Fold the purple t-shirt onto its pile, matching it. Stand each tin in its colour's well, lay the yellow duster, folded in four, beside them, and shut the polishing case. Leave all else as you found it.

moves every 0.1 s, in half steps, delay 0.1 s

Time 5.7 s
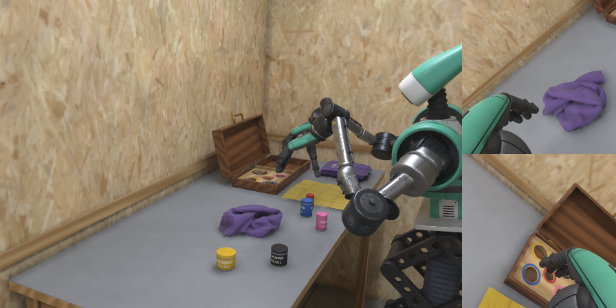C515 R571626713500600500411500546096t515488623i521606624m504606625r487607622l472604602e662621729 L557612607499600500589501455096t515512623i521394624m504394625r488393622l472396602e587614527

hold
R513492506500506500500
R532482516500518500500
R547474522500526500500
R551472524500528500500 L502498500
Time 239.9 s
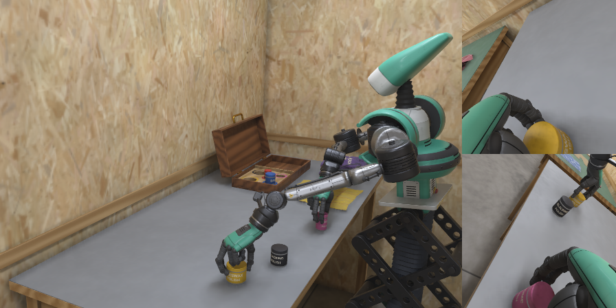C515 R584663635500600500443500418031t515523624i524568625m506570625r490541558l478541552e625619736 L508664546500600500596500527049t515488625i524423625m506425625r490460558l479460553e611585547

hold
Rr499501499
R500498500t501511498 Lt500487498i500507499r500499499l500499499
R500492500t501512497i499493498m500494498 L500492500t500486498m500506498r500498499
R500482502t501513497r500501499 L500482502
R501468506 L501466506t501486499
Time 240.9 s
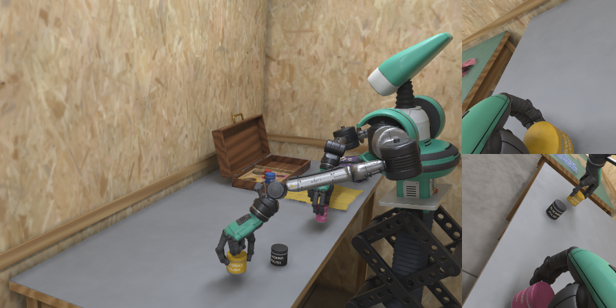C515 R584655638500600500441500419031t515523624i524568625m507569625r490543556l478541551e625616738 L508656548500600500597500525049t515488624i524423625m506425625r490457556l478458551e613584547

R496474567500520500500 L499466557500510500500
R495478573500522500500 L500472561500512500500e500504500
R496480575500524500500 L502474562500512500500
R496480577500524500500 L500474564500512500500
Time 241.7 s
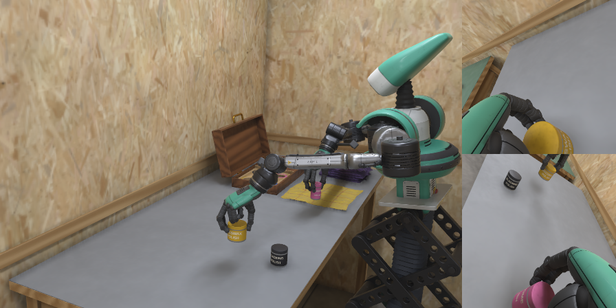C515 R583645667500600500419500441031t515523624i524568625m507569625r490543556l478541551e637613759 L508644573500600500599500511049t515488624i524423625m506425625r490457556l478458551e612583547

R496484575500522498500 L502480564500512500500
R492486578500522498500 L502480564500512500500
R490490578500524500500 L502484566500514500500e478508505
R488494576502524500500 L502488566502514500500e476510505
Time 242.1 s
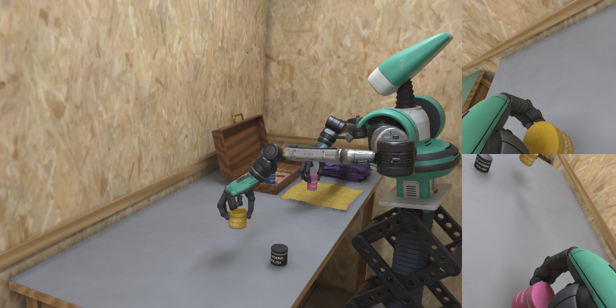C515 R582642683500600500410500456031t515523624i524568625m507569625r490543556l478541551e646610767 L509640586500600500600500503049t515488624i524423625m506425625r490457556l478458551e609583548

R485498574502522500500t502513498m499494498 L502492566502514500500t502486498e476510505
R483498575500522500500 L503496568500516500500
R484502577500524500500 L503496568500516500500
R484500579500524500500 L505496568500516500500
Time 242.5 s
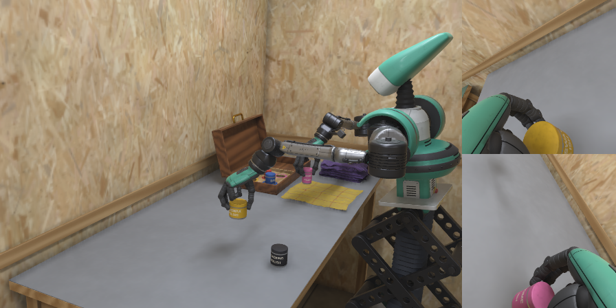C515 R579641699500600500404500471031t516523624i524568625m506569625r490543556l478541551e654609773 L509638600500600500600500492048t516488624i524423625m506425625r490457556l478458551e604585549

R484500577502522500500 L505496568500514500500
R483500575502522500500 L505496568500514500500
R484500577500524500500 L503496568502516500500
R484502577500524500500e528490515 L503496568502516500500
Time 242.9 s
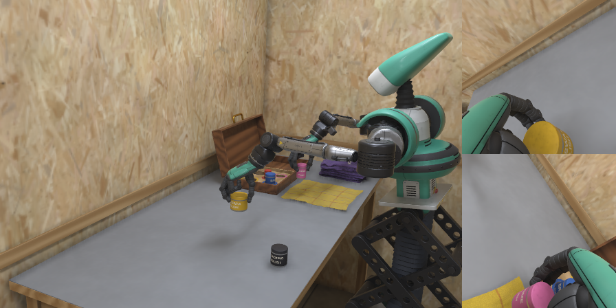C515 R575642715500600500401500487031t516523625i524568625m506569625r490543556l478541551e661609776 L510637614500600500598500481048t516488624i524423625m506425625r490457556l478458551e597585551

R484502577500522500500e524488511 L505496568500516500500
R484500577502522500500 L505494568500514500500
R484498577502524500500 L503496568500514500500
R484500577500524502500 L503496568500516500500
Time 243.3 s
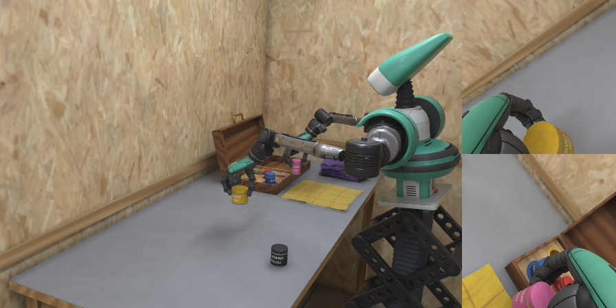C515 R572642731501600500400501504031t516523625i524568625m506569625r490543556l478541551e666607778 L511637628500600500596500470048t516488624i524423625m506425625r490457556l478458551e589586555

R483502575500522502500 L504496566500516500500
R481506573500522500500 L504496566502516500500
R481510569500522500500 L504496566502514500500
R476518566502520500500 L504496566500514500500
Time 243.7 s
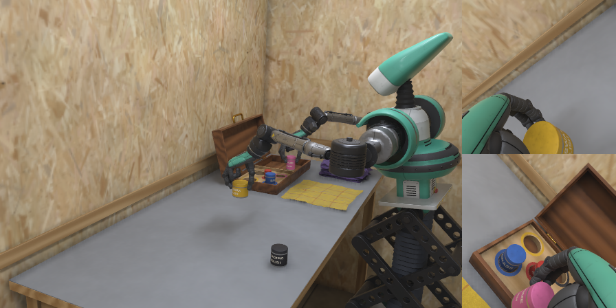C515 R568643746500600500402500520031t516523625i524568625m506569625r490543556l478541551e669606779 L511636642500600500592500460048t516488624i524423625m506425625r490457556l478458551e581588560

R475526560502518500500 L506496562500514502500
R474534548500514500500 L505498554500514502500
R476534535500512502500e487506496 L504498544500510500500
R481526523 L504498532500508500500
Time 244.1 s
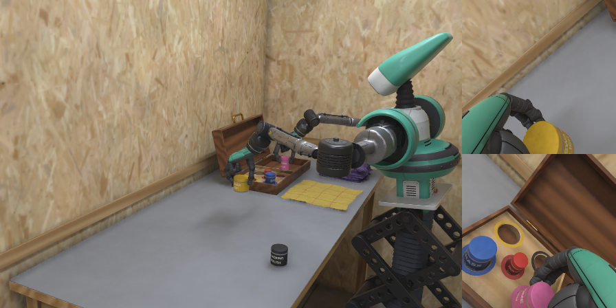C515 R564647758501600500405501532031t516523625i524568625m506569625r490543556l478541551e667608778 L512636653500600500588500452048t516488624i524423625m506425625r490457556l478458551e574589567

R488516516502504500500 L503498520
hold
L502498502
hold
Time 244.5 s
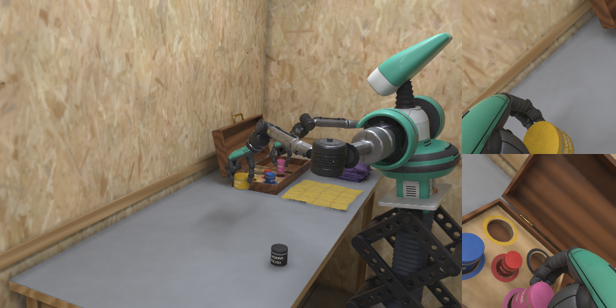C515 R560652762501600500407501536031t516523625i524568625m506569625r490543556l478541551e665609778 L513636659500600500585500448048t516488624i524423625m506425625r490457556l478458551e571590569

hold
Rt500513497
hold
R500500500
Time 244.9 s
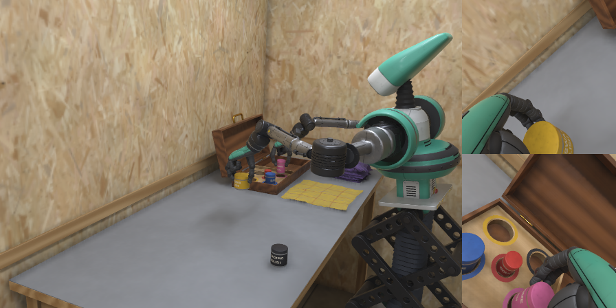C515 R560652762501600500407500536031t515523625i524568625m506569625r490543556l478541551e665609778 L513636660500600500585500448048t516488624i524423625m506425625r490457556l478458551e571590569

R502504502
R502506504
R502506504
R500506502
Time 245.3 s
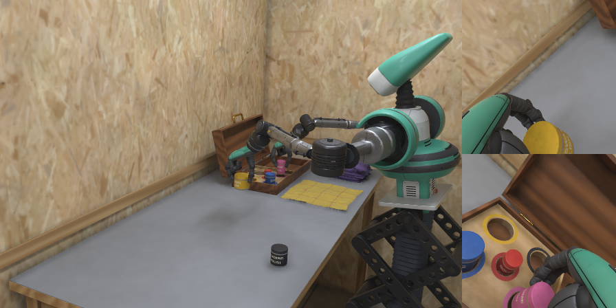C515 R561653763501600500407500536031t515523624i524567625m506569625r490543556l478541551e666609778 L513636660500600500585500448048t516488624i524423625m506425625r490457556l478458551e571590569

R500508500
R500508500
R502508500
R502506500
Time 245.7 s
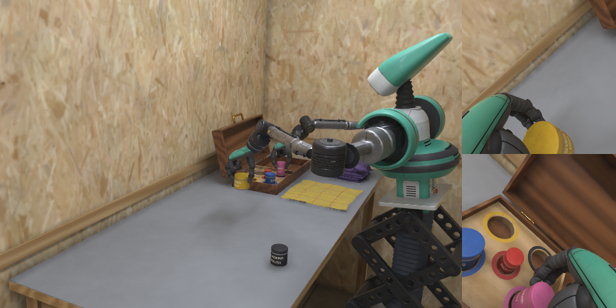C515 R560655763501600500407500536031t515523624i524567625m506569625r490543556l478541551e666610778 L513636659500600500585500448048t516488624i524423625m506425625r490457556l478458551e571590569

R502506500
R500508500
R500508500
R500508500
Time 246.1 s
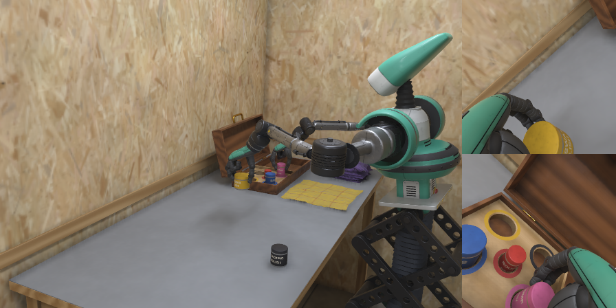C515 R561657763501600500407500536031t515523624i524567625m506569625r490543556l478541551e666610777 L513636659500600500585500448048t516488624i524423625m506425625r490457556l478458551e571590569

R500506500 Lt500486499i499508499
R500508500
R500506500
R502508500
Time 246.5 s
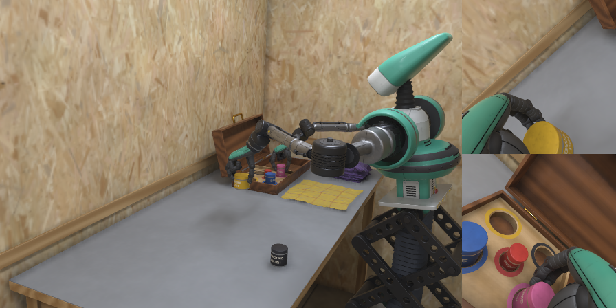C515 R561659763501600500407500536031t515523624i524567625m506569625r490543556l478541551e666611777 L513636659500600500585500448049t515488624i524424625m506425625r490457556l478458551e571590569

R502508498
R502508498
R500506500
R500508500
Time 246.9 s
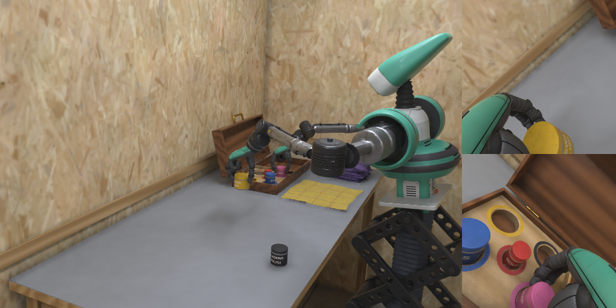C515 R561660763501600500407500536031t515523624i524567625m506569625r490543556l478541551e666612777 L513636660500600500585500448049t515488624i524424625m506425625r490457556l478458551e571590569

R500508500
R502508500
R500498500
hold
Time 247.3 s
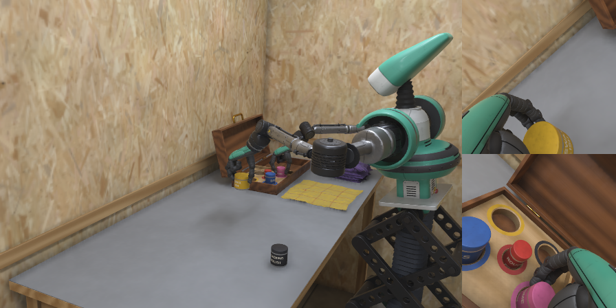C515 R561661763500600500407500536030t515523624i524567625m506569625r490543556l478541551e666612777 L513636659500600500585500448049t515488624i524424625m506425625r490457556l478458551e571590569

hold
hold
hold
Rt502513497i498494499
R502500500t502508499i499496500m500496499
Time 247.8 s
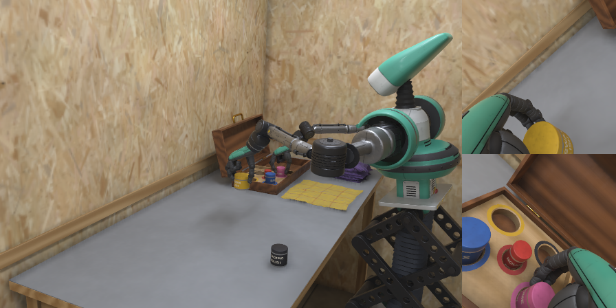C515 R560661763501600500407500536030t515523624i524567625m506569625r490543556l478541551e666612777 L513636659500600500585500448049t515488624i524424625m506425625r490457556l478458551e571590569

Rt500501500i500499500m500499500
Rt499499500i501500500m500501500
Rt499499500i500501500m500502500
Rt500498500i500502500m500502500
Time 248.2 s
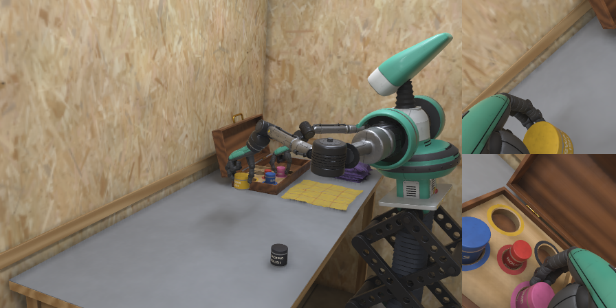C515 R561661763500600500407500536033t515521625i524568626m506570625r490543556l478541551e666612777 L513636659500600500585500448049t515488624i524424625m506425625r490457556l478458551e571590569

Rt500498500i500503500m500503500
Rt500493500i500509500m500507500r500499502l500499501
Ri500509500m500507500r500497504l501497503
Rr500498506l501498505
Rr500499504l500499503
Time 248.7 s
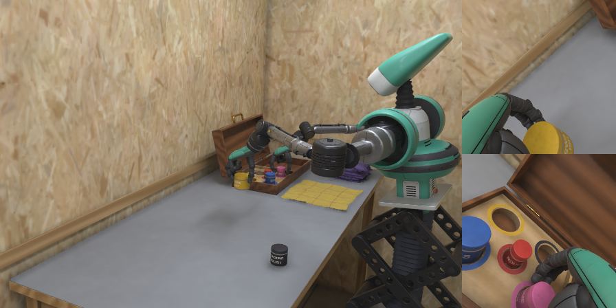C515 R561661763501600500407500536046t515516625i524577626m506577625r490541558l478540552e666612777 L513636660500600500585500448049t515488624i524424625m506425625r490457556l478458551e571590569

Rl500500502
Rr500500502l500500502
hold
Rr500500502
Rr500500502l501500502
Rr500500502
Rt500501500r500500502
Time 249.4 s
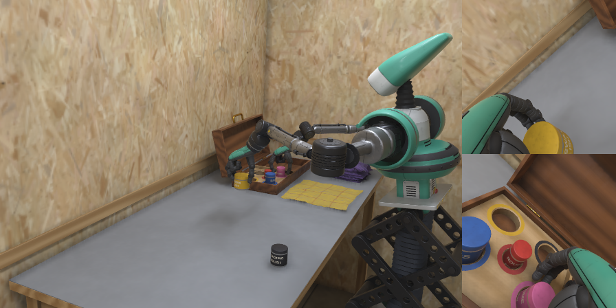C515 R561661763501600500407500536050t515514625i524579626m506579625r490540564l479539558e666612777 L513636659500600500585500448049t515488624i524424625m506425625r490457556l478458551e571590569

Rl500500501
Lt502486498i499507499
R500496500 L500498502
R500492500 L501498508
R500484500 L503498520500502500500
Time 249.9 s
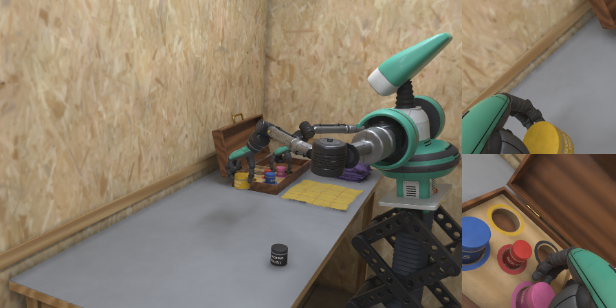C515 R561661763501600500407500536050t515514625i524579626m506579625r490540566l478539559e666612777 L513636660500600500585500448048t516488624i524424625m506425625r490457556l478458551e571590570

R500472500 L503498536500504500500
R502462502 L504498550500506500500
R506456503 L506500560500508500500
R511454507 L507500568500510500500
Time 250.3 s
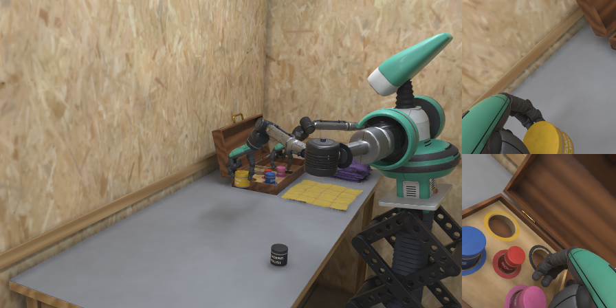C515 R561656763500600500407500536050t515514625i524579626m506579625r490540566l478539559e666611777 L513636666500600500584500446048t516488624i524424625m506425625r490457556l478458551e567591574

R517454510498498500500 L507502570500510500500
R526458513498496500500 L509502569500510502500
R532462516500496500500 L511504569500512502500
R537466519500496500500 L511504569500512500500
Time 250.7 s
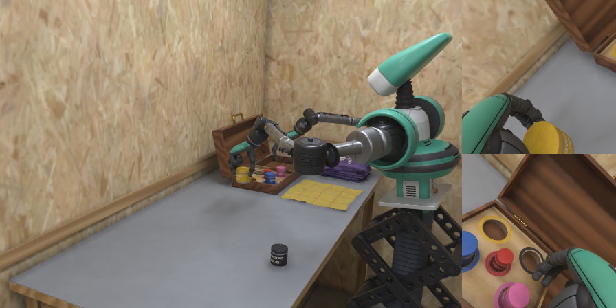C515 R565646765500600500406500535050t515514625i524579626m506579625r490540566l478539559e669607779 L515636682500600500579500439048t516488624i524424625m506425625r490457556l478458551e560594584

R541468521500494500500 L513504569502512500500e477502553
R541468523500494500500 L513504569502512500500
R541468523500494500500 L513504567500512502500t500486499
R541470521500494500500 L511506567500510500500
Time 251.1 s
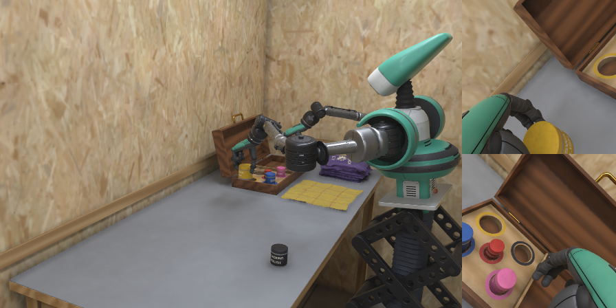C515 R573639770500600500405500531050t515514625i524579626m506579625r490540566l478539559e678604782 L518638697500600500574500432048t516488624i524424625m506425625r490457556l478458551e556595595

R543470521500494500500 L511506569500510500500
R543470523498494500500e547476506 L513506569502512500500
R545472522498492500500 L513508567502512502500
R549474520500492500500 L513510567500510502500
